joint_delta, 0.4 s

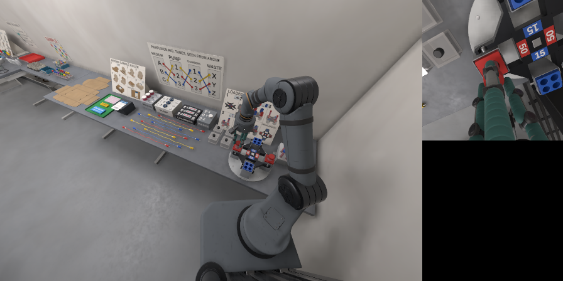R joints 53 -68 34 103 -11 51 11, 511 -23 958, -2 2 -100, -20 -98 -2, 33. Torso joints 806. Base. Camera 15 165 1632, 61 -3 -79, -5 -100 0

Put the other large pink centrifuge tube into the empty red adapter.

R504496523506512464508496
